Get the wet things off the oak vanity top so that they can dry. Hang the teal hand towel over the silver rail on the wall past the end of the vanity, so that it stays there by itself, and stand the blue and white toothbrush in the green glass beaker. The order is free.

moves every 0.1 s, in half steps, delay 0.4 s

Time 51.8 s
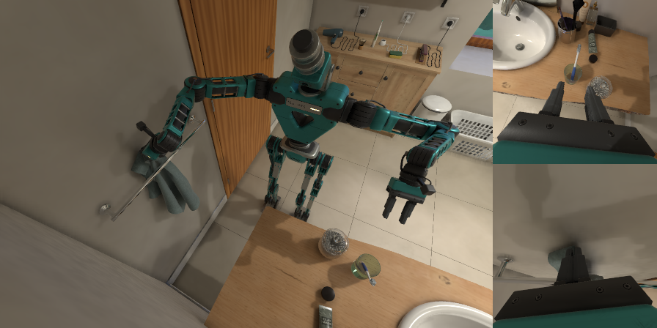C554 R387670394425559530534495594004e439638450 L612682322474576440408500540040e680665400

R557556467497476498500
R549566473497474498500
R537574481496474500500
R527578486497478498500
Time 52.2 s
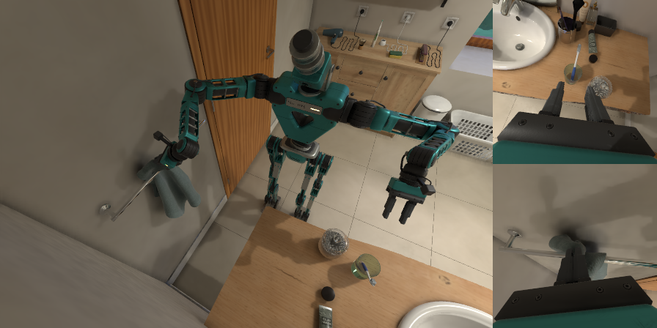C554 R401678386422559520522497597004e439639448 L612682322474576440408500540040e680665400

R514578492497484498500e495526504
R505578496498490499500e497526501
R497576501e500532493
R493574503e500530496
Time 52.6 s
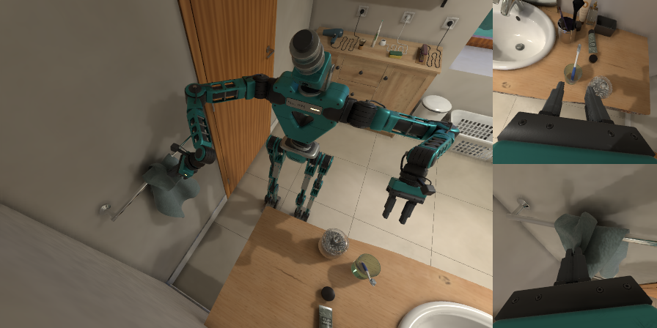C554 R410691381420560505506499600004e438645449 L612682322474576440408500540040e680665400

R491574504498498499500e500532493
R490572505e502530492
R490570505e503530495
R491570507
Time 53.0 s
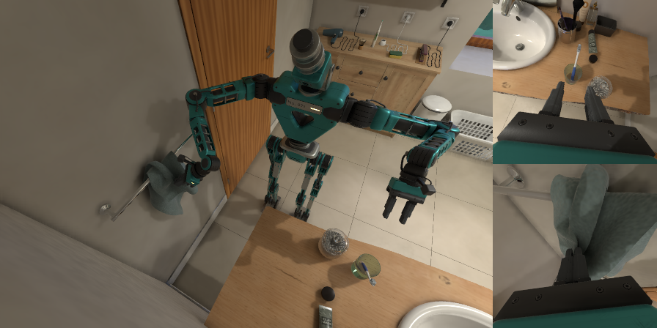C554 R411710380420560499498500600004e438651448 L612682322474575440408500540040e680665400

R491562507
R491556504
R491548504
R492542505
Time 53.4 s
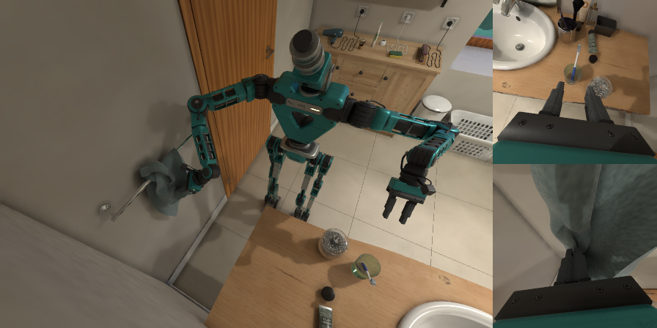C554 R409724381420560498498500600004e438658447 L612682322474575440408500540040e680665400

R492538505
R493536503
R493534503
R493530503
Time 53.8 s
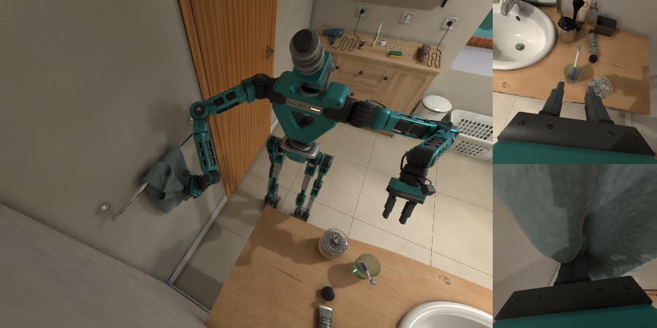C554 R407738383420561498498500600004e440665445 L612683322474576440408500540040e680665400

R496518502
hold
hold
hold
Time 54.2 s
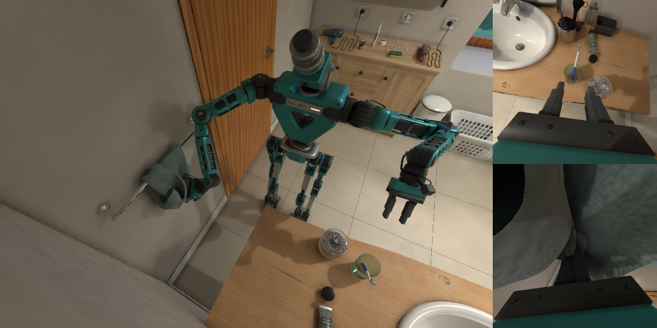C554 R405746383420561498498500600004e441670444 L612682322474576440408500540040e680665400

hold
hold
hold
hold
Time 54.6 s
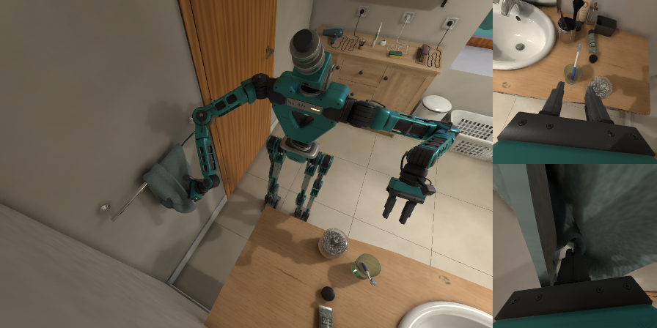C554 R405748384420561498497500600004e441671444 L612682322474575440408500540040e680665400

hold
hold
hold
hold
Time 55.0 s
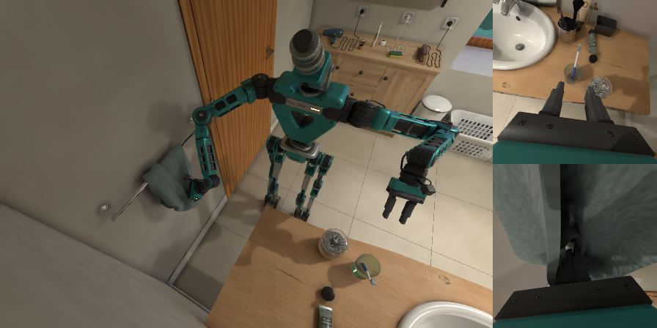C554 R405747384420561498497500600004e441671444 L612682322474576440408500540040e680665400

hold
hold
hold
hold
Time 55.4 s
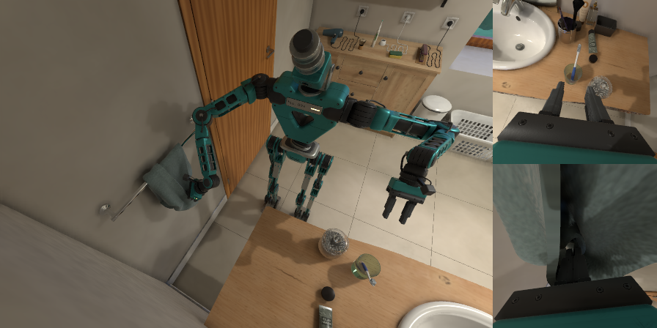C554 R405747384420561498497500600004e441671444 L612682322474576440408500540040e680665400

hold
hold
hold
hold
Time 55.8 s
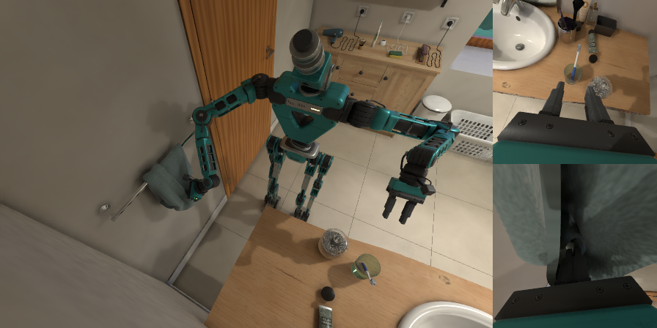C554 R405747384420561498497500600004e441671444 L612682322474576440408500540040e680665400

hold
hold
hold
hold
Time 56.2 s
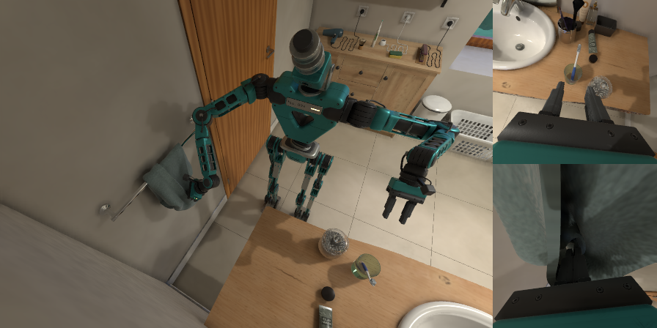C554 R405747384420561498497500600004e441671444 L612682322474576440408500540040e680665400

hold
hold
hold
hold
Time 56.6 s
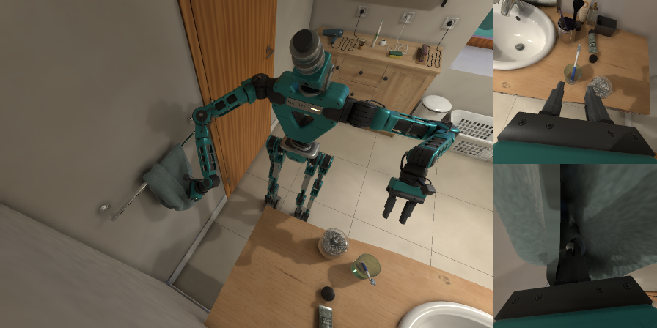C554 R405747384420561498497500600004e441671444 L612682322474576440408500540040e680665400

R497506501
R495510501
R493512503
R495512504
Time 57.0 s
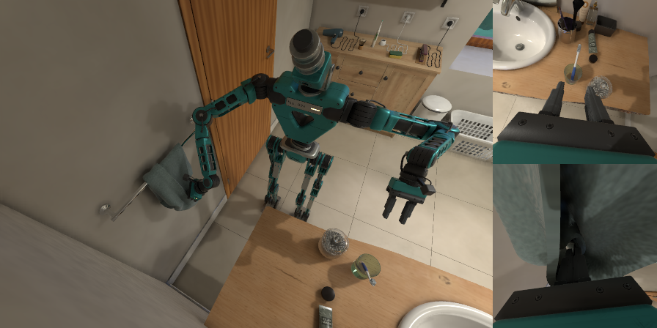C554 R405747384420561498497500600004e441671444 L612682322474576440408500540040e680665400

R496512502
R496510502
R497506501
hold
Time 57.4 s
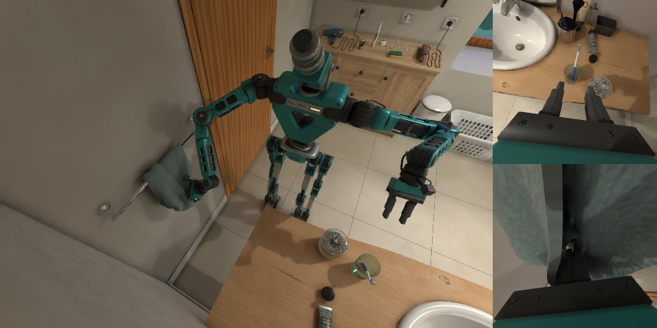C554 R404750384420561498498500600004e442672444 L612682322474576440408500540040e680665400

hold
hold
hold
R500500500502500501530
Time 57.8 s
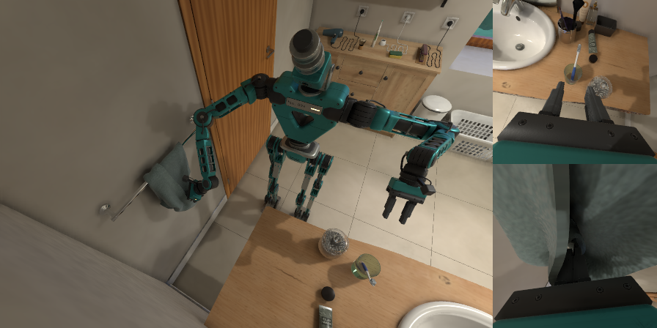C554 R403751384420561498497500600004e442673444 L612682322474575440408500540040e680665400

hold
hold
hold
hold
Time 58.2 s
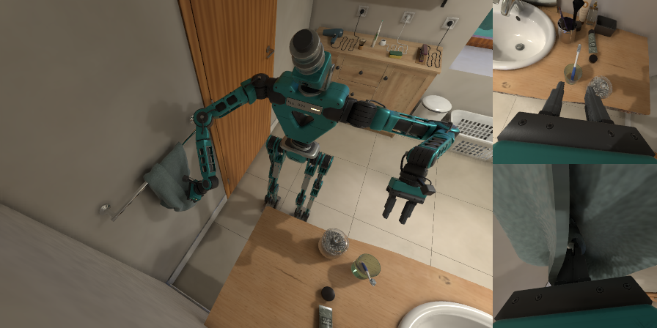C554 R403751384420561498498500600004e442673444 L612682322474575440408500540040e680665400

hold
hold
R512498500
R523494500
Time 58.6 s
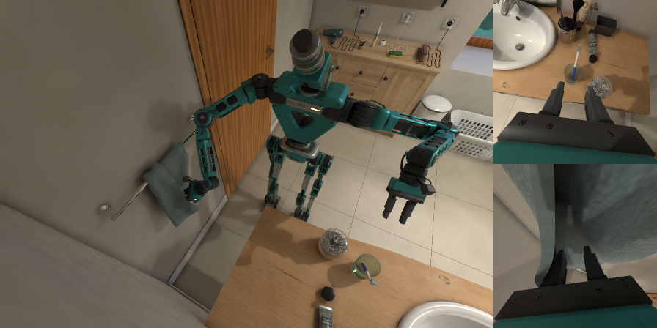C554 R403751384420560498498500600034e442673443 L612682322474576440408500540040e680665400

R532492501e499492497
R535492500e500490496
R539492500e501494494
R542490500e501494494
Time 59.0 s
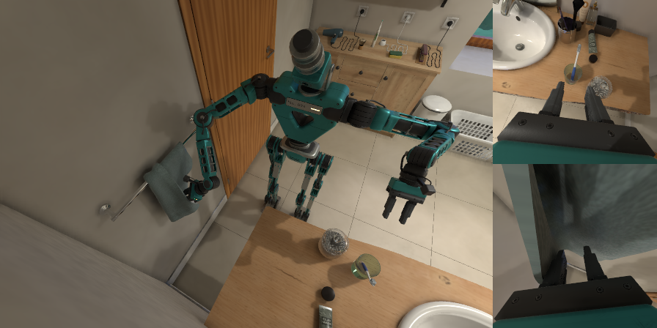C554 R405751385420560498497500600034e442673443 L612682322474576440408500540040e680665400

R550484498
R560480494
R567476489
R573472488
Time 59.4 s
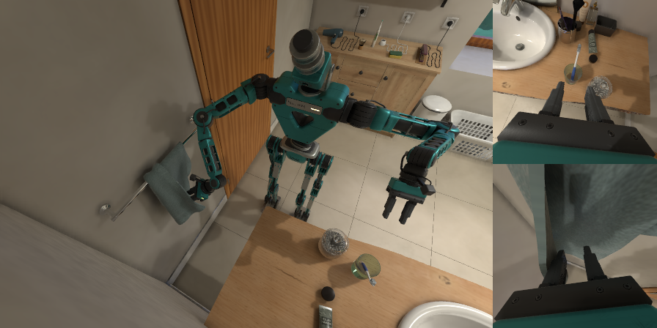C554 R413749385420560498497500600034e442672443 L612683322474576440408500540040e680665400

R574472486
R574472486
R563476489
R547482491
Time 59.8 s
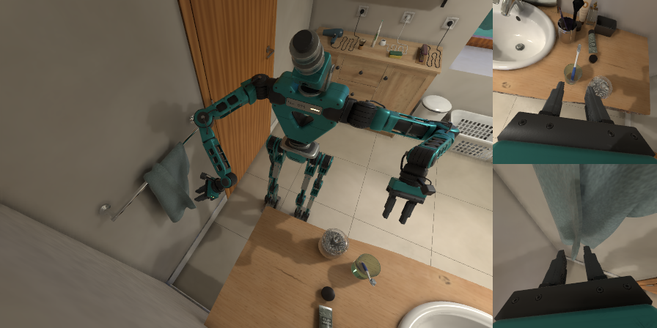C554 R427744383420560498497500600034e443671440 L612682322474575440408500540040e680665400

R526490495e508492486
hold
hold
hold
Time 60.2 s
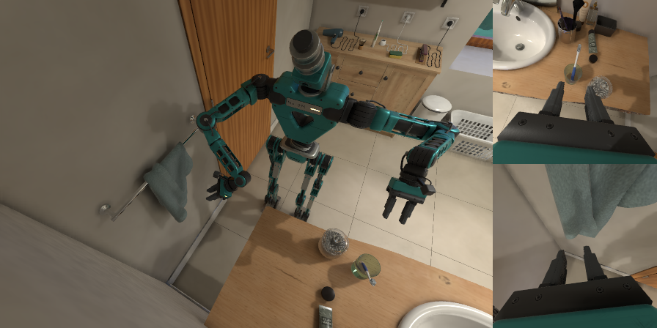C554 R442738380420560498497500600034e447670434 L612682322474575440408500540040e680665400

hold
hold
hold
hold
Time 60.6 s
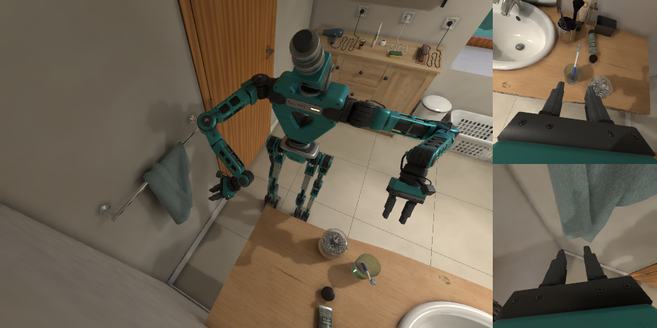C554 R445737380420560498497500600034e448669432 L612682322474576440408500540040e680665400

hold
hold
hold
hold
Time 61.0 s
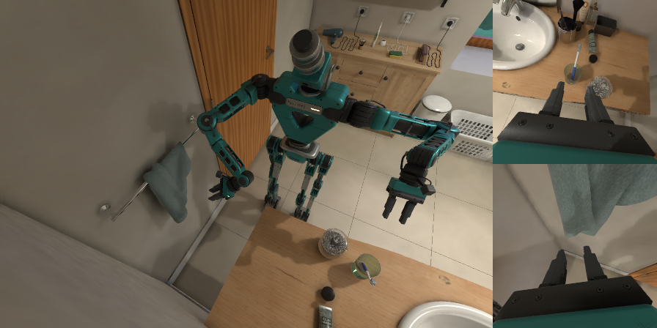C554 R444738380420560498497500600034e448669432 L612682322474576440408500540040e680665400

hold
hold
hold
hold
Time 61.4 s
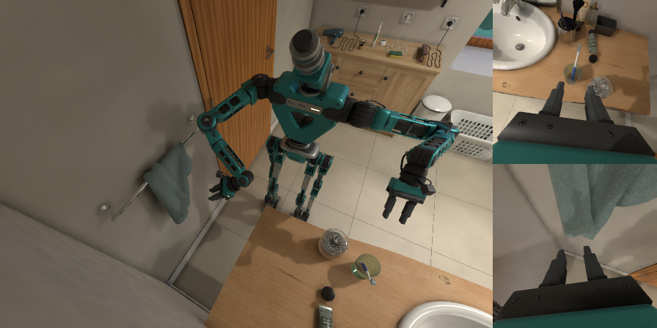C554 R444738380420560498497500600034e448669432 L612682322474576440408500540040e680665400

hold
hold
hold
hold
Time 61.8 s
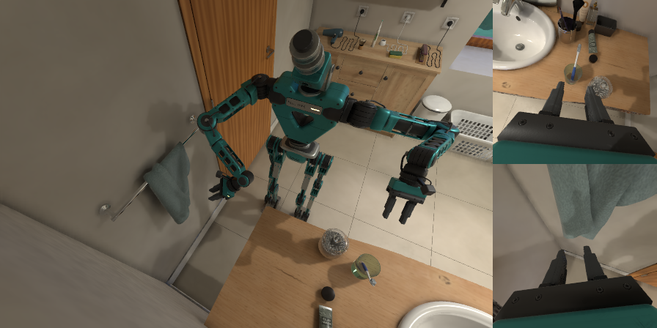C554 R444738380420560498497500600034e448669432 L612682322474575440408500540040e680665400

hold
hold
hold
hold
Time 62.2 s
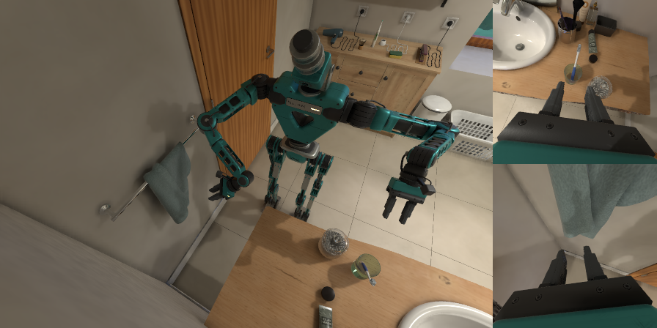C554 R444738380420560498497500600034e448669432 L612682322474576440408500540040e680665400

hold
hold
hold
hold
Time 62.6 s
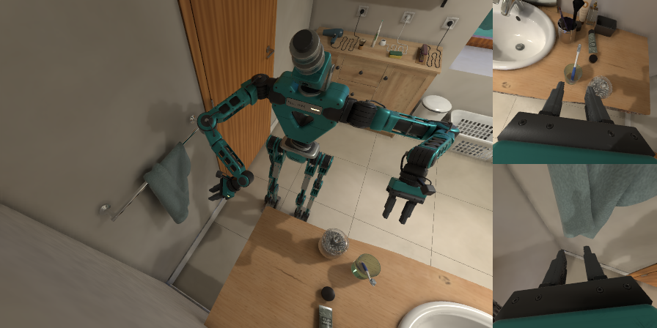C554 R444738380420560498497500600034e448669432 L612682322474576440408500540040e680665400

hold
hold
hold
hold
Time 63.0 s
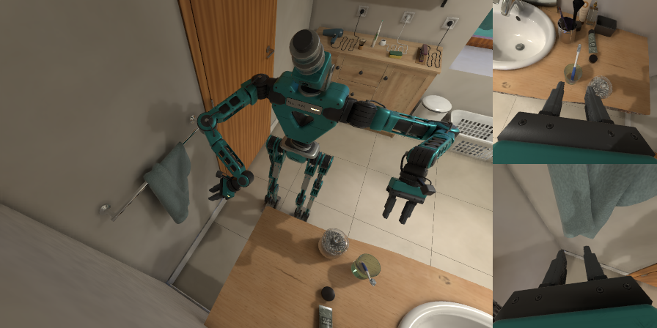C554 R444738380420560498497500600034e448669432 L612682322474576440408500540040e680665400

done
